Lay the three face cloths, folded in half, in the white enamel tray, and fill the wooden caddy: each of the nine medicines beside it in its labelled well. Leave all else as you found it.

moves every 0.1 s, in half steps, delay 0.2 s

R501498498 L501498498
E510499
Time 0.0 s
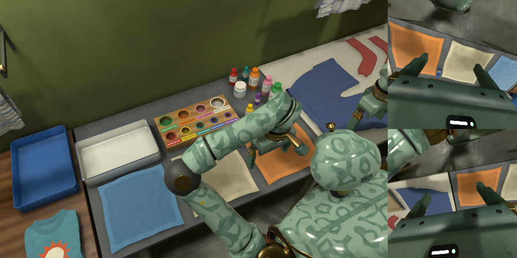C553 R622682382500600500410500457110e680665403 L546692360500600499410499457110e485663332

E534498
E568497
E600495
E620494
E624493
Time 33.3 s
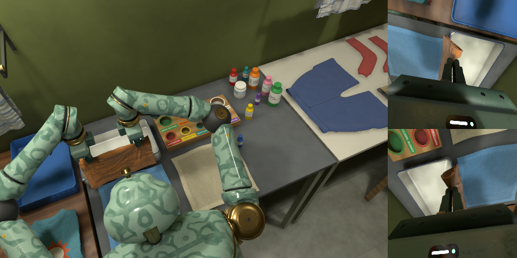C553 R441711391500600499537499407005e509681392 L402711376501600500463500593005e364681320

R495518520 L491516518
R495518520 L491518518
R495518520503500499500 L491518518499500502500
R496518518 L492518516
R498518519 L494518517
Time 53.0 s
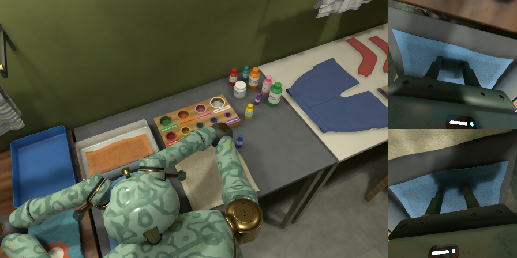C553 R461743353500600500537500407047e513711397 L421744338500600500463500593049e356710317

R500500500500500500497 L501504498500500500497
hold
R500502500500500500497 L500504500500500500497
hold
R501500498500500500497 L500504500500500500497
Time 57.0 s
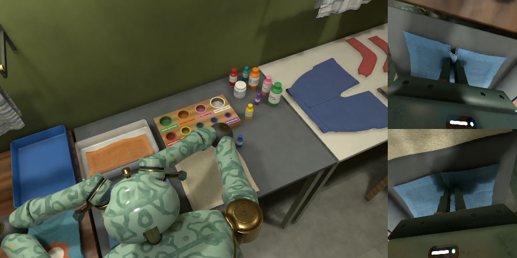C553 R461743353500600500537500407012e513711397 L421744338500600501463499593011e356710317

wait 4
R500502500500500500495 L500504500499500502496
hold
R500502500500500500497 L498504499500502500497
R500502500
R500498500 L500500500
R500494500 L500496500
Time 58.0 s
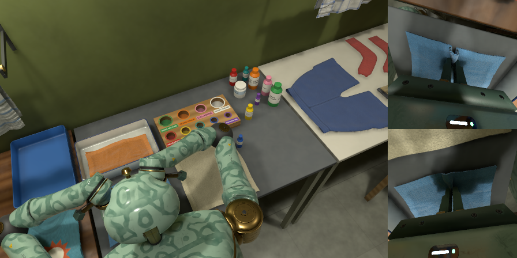C553 R461743353500600499537499407005e513711397 L421744338500600501463499593007e356710317

R501486503500500500497 L498488499500500500497
R502476501 L499478497
R500466500 L501466498
R501460498 L501458498
R501454498 L501454498
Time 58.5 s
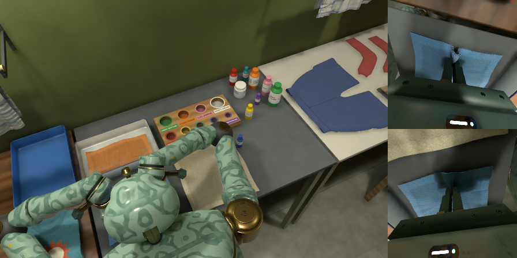C553 R461739353500600499537499407004e513707397 L421740338500600501463500593005e356707318

R500452500 L500452500
R498450504 L496450503
R497450507 L495450506
R492450512 L491450509
R490450515 L489450513
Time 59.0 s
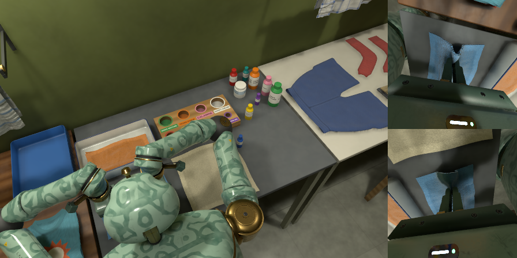C553 R461726354500600499537499407004e512697396 L421727339500600501463500593005e357697318

R492454516 L488454516
R491458518 L487458518
R488462521 L486460520
R484464523 L485462522
R482466529502502501500 L481466526
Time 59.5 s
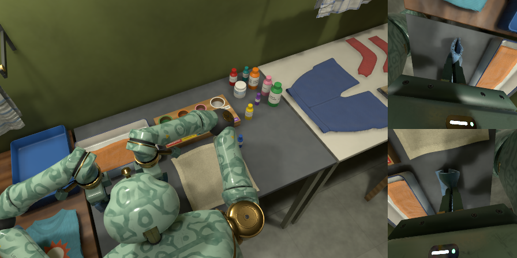C553 R458714358500600499537499407004e513687394 L418714343501600500463500593005e358687315

R482468533 L479468530
R482472533 L479470530
R483476532 L479474530501500503500
R484482528 L481480526
R487486523 L483486521
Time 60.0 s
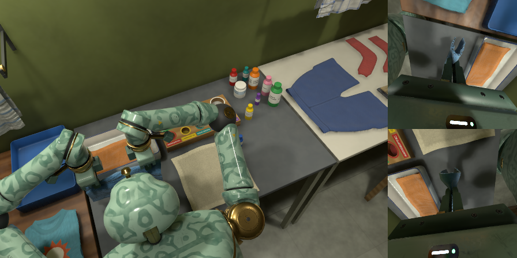C553 R452705366500600499537499407005e513679392 L413705351501600500463500593005e359679313

R490492515 L489492514
R496496509 L494496508
L496498503
R499500502
R500500500
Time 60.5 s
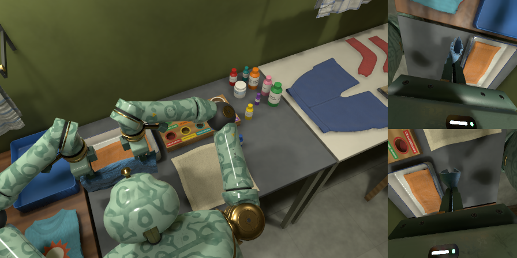C553 R449702371499600499537499407005e513676391 L410702356500600500463500593005e360677312

hold
hold
hold
hold
hold
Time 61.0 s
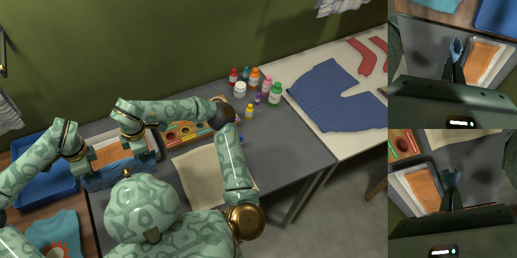C553 R449702371499600499537500407005e513676390 L410702356500600501463500593005e360677312

hold
hold
hold
hold
hold
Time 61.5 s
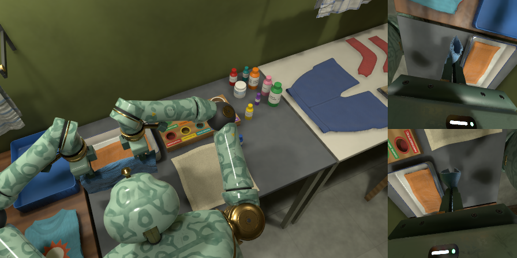C553 R449702371499600499537500407005e513676390 L410702356500600501463500593005e360677312

hold
hold
hold
hold
hold
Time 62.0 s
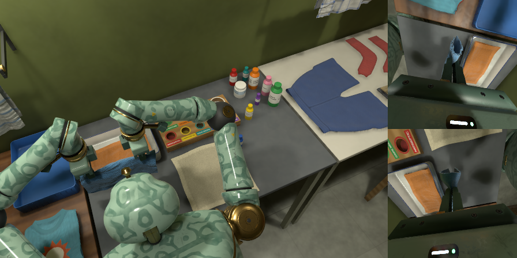C553 R449702371499600499537500407005e513676390 L410702356500600501463500593005e360677312

hold
hold
hold
hold
hold
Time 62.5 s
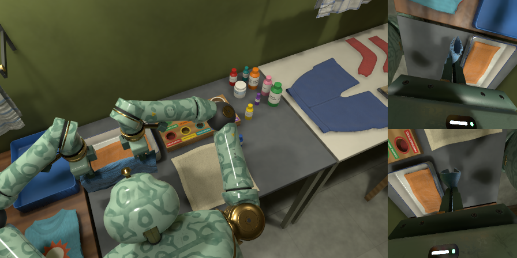C553 R449702371499600499537500407005e513676390 L410702356500600501463500593005e360677312

hold
hold
hold
hold
hold
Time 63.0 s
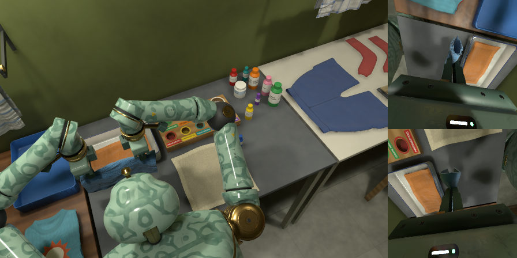C553 R449702371499600499537500407005e513676390 L410702356500600501463500593005e360677312

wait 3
R502502501
R501502503 L499500502
R499502506 L497502507
R497502512 L496502509
R495504515 L494502513
R496504518 L492504516
R495506520 L490506520
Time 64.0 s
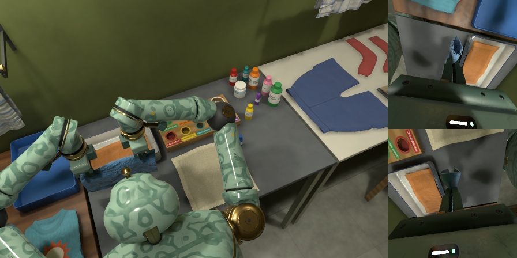C553 R448702373499600499537499407005e513676390 L409703358500600500463500593005e360677313

R494506522 L490506520
R494508522501500498500 L490506520
R494508522 L490508520
R494508522 L490508520
R493508523 L490508522
